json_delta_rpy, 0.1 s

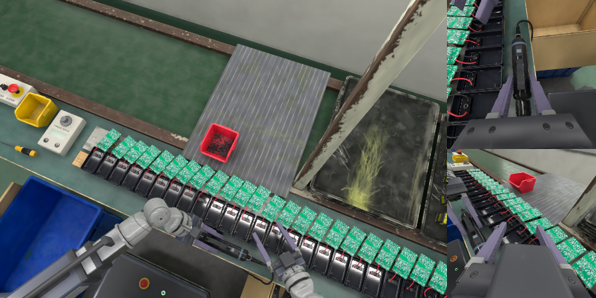R 547 -353 70, 60 67 -44, 74 -67 0, 66. L 463 -222 1, 0 -68 -73, -100 0 0, 34. Camera 402 -304 987, 34 17 -92, 40 -92 -3

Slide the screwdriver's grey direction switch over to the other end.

{"right": {"position": {"x": 0.0, "y": -0.6, "z": 10.3}}, "left": {"position": {"x": 0.0, "y": 0.2, "z": 10.3}, "rotation": {"roll": 0.1, "pitch": 0.0, "yaw": 0.0}, "grip": 0.00}}
